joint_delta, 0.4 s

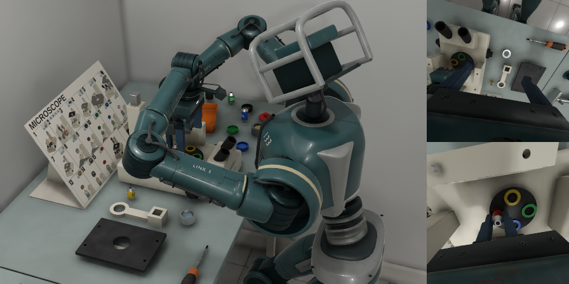R joints -64 147 57 101 -71 69 -37, 464 -158 101, 0 0 -100, -100 -8 0, 23. L joints 110 14 -78 101 -68 102 -89, 352 -6 268, 0 0 -100, 0 100 0, 110. Torso joints 306. Base. Camera -169 1226 1161, 29 -77 -56, -94 -34 -1

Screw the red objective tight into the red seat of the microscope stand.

R502501497500502498999477 B500500500
